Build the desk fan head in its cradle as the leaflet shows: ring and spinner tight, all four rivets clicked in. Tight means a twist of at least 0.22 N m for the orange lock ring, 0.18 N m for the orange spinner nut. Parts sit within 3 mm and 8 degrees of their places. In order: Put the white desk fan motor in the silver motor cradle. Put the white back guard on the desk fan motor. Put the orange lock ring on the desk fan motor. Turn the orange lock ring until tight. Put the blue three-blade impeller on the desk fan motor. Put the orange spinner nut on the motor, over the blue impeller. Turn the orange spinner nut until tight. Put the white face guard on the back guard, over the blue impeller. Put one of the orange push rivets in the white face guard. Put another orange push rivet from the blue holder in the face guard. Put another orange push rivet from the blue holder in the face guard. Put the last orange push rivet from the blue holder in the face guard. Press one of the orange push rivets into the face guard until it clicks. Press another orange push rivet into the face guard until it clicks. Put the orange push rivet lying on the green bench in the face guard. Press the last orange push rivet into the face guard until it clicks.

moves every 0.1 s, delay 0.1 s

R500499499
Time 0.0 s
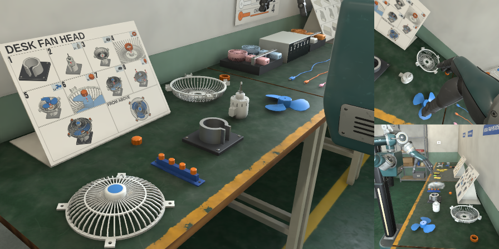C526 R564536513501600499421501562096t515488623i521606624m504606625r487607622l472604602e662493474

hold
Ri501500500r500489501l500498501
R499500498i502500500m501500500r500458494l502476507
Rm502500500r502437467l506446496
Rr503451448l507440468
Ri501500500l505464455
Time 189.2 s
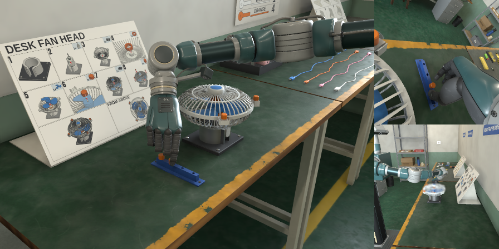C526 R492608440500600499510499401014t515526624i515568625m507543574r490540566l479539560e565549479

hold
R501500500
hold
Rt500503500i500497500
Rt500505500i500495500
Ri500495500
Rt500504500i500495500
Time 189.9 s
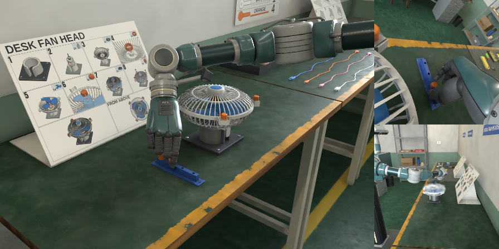C526 R492609440500600500510500401009t515530624i515564626m507543574r490540566l479539560e565550479

Rt500504500i500495500
Rt500504500i500495500
Rt500504500i501494500
Rt500502499i500497499
Rt501507498i502492497m500500498r500500498l500500499
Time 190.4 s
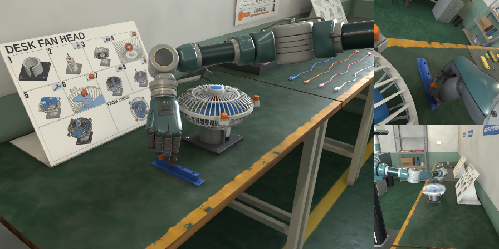C526 R492609440500600500510500401003t515533625i516559626m507543574r490540566l479539560e565550479

Rt501513496i502487495m500500497r500500497l500500497
Rt501514495i502487495m500500497r500500497l501500497
Rt501515495i502486495m500500497r500500497
Rm500500497r500500497l501501498
Rm500500497r500500497l500500498
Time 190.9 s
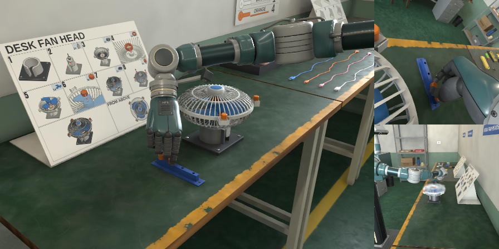C526 R492609440500600500510500401001t515535624i516558625m507544570r490540562l479539556e565550479

Rt502514496m500500497r500500497l500500498
R501497499m500500497r500500497l500500498
R501486499
R501473500t502514495m500500497r500501498l500501498e501484506
R502458502500501500500e501476510
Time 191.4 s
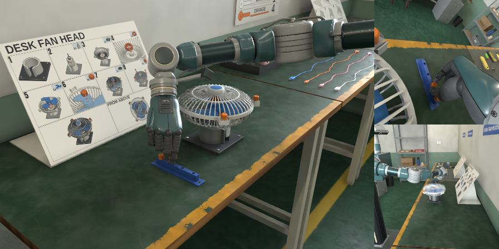C526 R492603440500600500510500400001t515535624i516558625m507544565r490540558l479540553e565547481

R503448504500504500500e504474514
R505445510500508500500m500501498r499501499l500501499e508473519
R508447518500513500500e516474526
R512456530500521500500e526479535
R515467540500528500500r500501499e537483541
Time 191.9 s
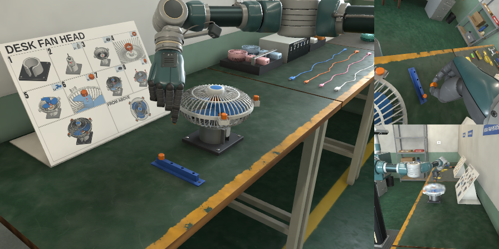C526 R496576448500600500489500401001t515535624i516558625m507545563r490542557l478541551e573533494

R518480549500534500500e547488544
R520490552500537500500e553490541
R520494553499538500500e554490535
R519496553499538500500
R519497553500537500500
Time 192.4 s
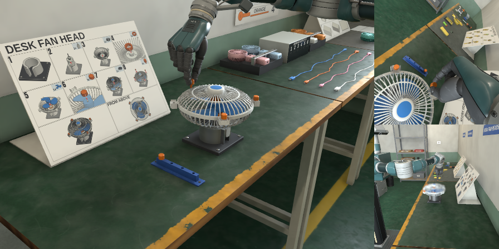C526 R505570474499600500434500425001t515535624i516558625m507545563r490542556l478541551e601526514

R519500552500537500500
R518504551500537500500
R517509547500534500500e532492508
R512515532500524500500
R507518517500513500500
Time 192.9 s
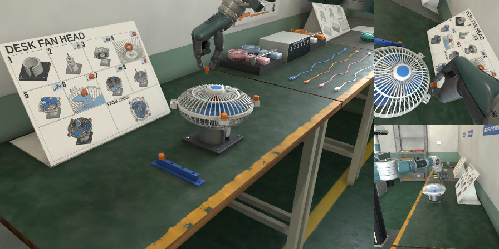C526 R515573502499600500402499481001t515535624i516558625m507545563r490542556l478541551e620522520

R502513506501506499500
hold
R500500498500500500500
hold
hold
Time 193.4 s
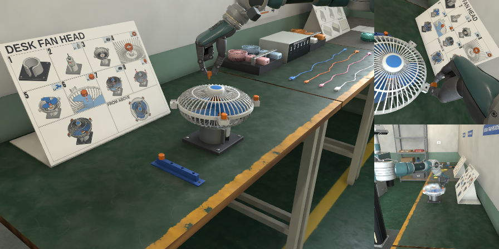C526 R516577505500600500401500489001t515535624i516558625m507545563r490542556l478541551e621524520

R500505498
R500510497501499500500
R500511497
R500508498
R500507498
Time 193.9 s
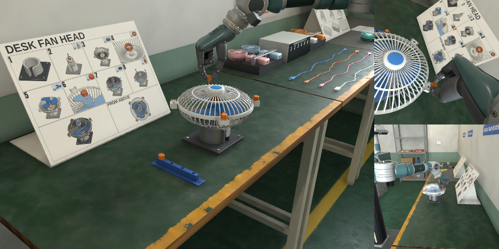C526 R516581504500600501401500488001t515535624i516558625m507545563r490542556l478541551e621526520

R500507499
R500507499
R500506499
R500504499
hold
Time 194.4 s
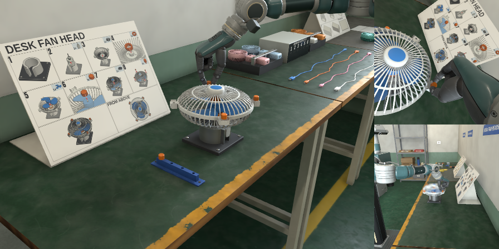C526 R516585504500600501401500488001t515535624i516558625m507545563r490542556l478541551e621527521

hold
R501499498
Rt502510497i502489496
Rt501503499i501496499
Rt500499500i500501500
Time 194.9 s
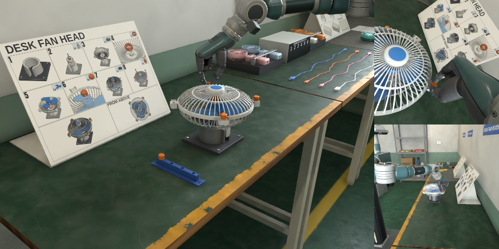C526 R516585504500600501401500488002t515534624i516558626m507545563r490542556l478541551e621527521

Rt500499500
Rt500499500i500502500
Rt500498500i500502500
Rt500494500i499506500m500500502r500499501l500499501
Rt500493500i499507500r500497503l501498503
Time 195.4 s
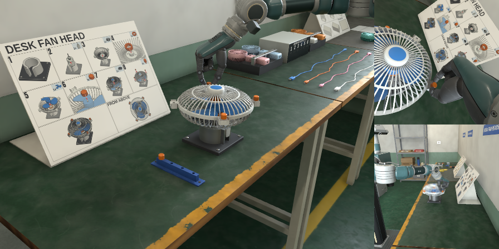C526 R516585504500600501401500488010t515529624i515564626m507545564r490542557l478541552e621527521

Rt500495500m500499507r500499506l501498505
Rm500499504r500499505
Rm499499506
Rm499500505r500500502l500500502
R499500498m500500505r500500502
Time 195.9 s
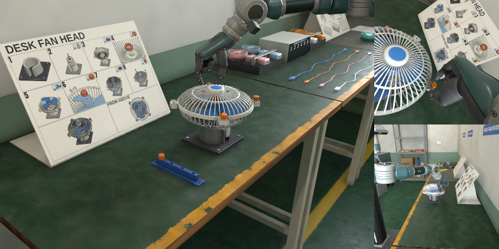C526 R516585504500600501401500488015t515526624i515568626m506543571r490540563l479539557e621527521

Rm500500502r500500502l500500502
Rm500500501r500500502
Rm500500501r500500502l500500502
hold
R498493496
R494482492499499500500
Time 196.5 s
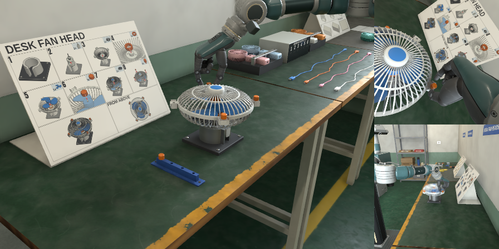C526 R516585504500600501401500488015t515526624i515568626m506543574r490540566l478539560e620527520

R489471483499504500500e486482496
R484464473500514499500
R482469463500524499500e471480490
R481484457500532499500e463499488
R480496454500537500500e452506482
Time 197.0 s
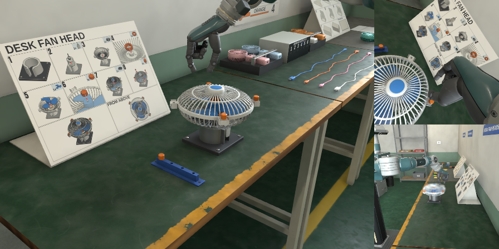C526 R507570489501600499402501520015t515526624i515568626m507543574r490540566l478539560e608519516

R477502450500540501500
R476505446500543500500
R475507444500544500500
R476510445501544499500e433501437
R477519448501543499500e439511430
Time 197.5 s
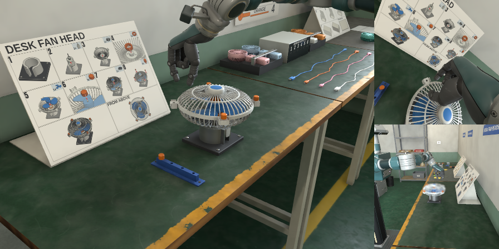C526 R495572464500600499438501579015t515526624i515568626m507543574r490540566l478539560e573519493

R480529452500539500500e450520430
R485544463500529500500
R491551477500519500500
R496545489500510500500e492541477
R500533496e498530490
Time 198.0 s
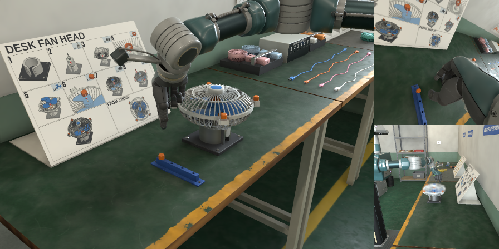C526 R486592445500600500489500599015t515526624i515568626m507543574r490540566l478539560e556535467

R502517499
R501505500500500501500
hold
hold
hold
hold
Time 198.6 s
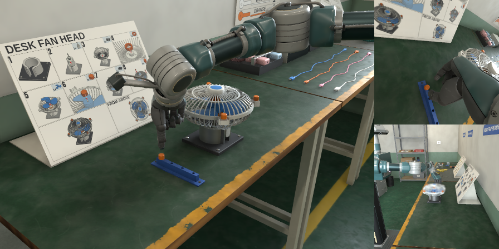C526 R486599445500600500490500600015t515526624i515568626m507543574r490540566l478539560e556539466

R501499500
hold
R501499500
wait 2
R501505500e501510499
R502512500e502518499
R502518500
R501519500501500500500
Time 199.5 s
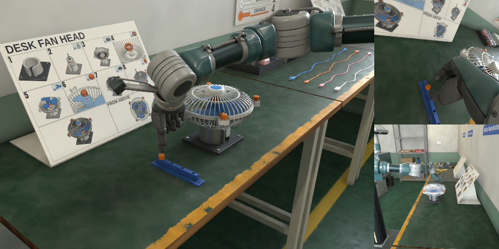C526 R486605445500600500490500600015t515526624i515568626m507543574r490540566l478539560e557544466

R501516499
R501512498e501512496
R501506500
hold
hold
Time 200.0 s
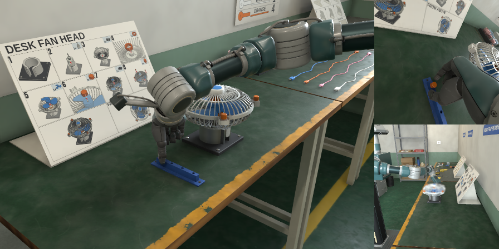C526 R487609445500600500490500600015t515526624i515568626m507543574r490540566l478539560e558548465

hold
R501499499t500505500i500494500
R500499498
Ri501493499
Rt500504500i501493500
hold
